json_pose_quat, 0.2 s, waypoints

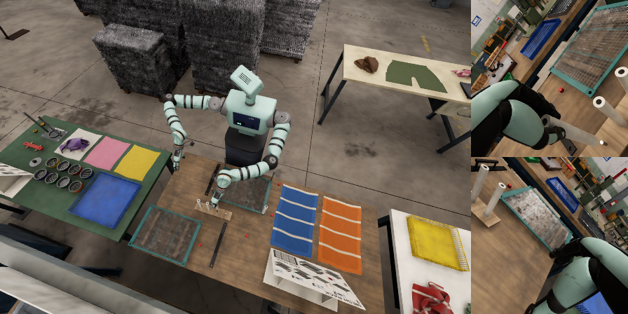R 477 -333 1016, 0 0 -100, 100 0 0, 81, tips 13 -10 103, 18 89 104, 3 90 105. L 646 -17 1001, 0 0 -100, -99 16 0, 10, tips 12 -28 104, 18 -49 105, 4 -51 105. Base. Camera 976 190 2125, -51 -15 -85, -31 95 2
{"right": {"position": [0.477, -0.333, 1.016], "rotation": [0.001, -0.707, -0.707, 0.000], "gripper": 0.081, "thumb": [0.013, -0.010, 0.103], "index": [0.018, 0.089, 0.104], "middle": [0.003, 0.090, 0.105]}, "left": {"position": [0.646, -0.017, 1.001], "rotation": [0.000, -0.649, 0.761, 0.000], "gripper": 0.010, "thumb": [0.012, -0.028, 0.104], "index": [0.018, -0.049, 0.105], "middle": [0.004, -0.051, 0.105]}, "base": [0.000, 0.000, 0.000]}

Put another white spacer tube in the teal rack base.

{"left": {"position": [0.643, -0.007, 1.068], "rotation": [0.001, -0.649, 0.761, 0.001], "gripper": 0.000, "thumb": [0.014, -0.047, 0.097], "index": [0.017, -0.036, 0.100], "middle": [0.004, -0.044, 0.102]}, "base": [0.000, -0.001, 0.001]}
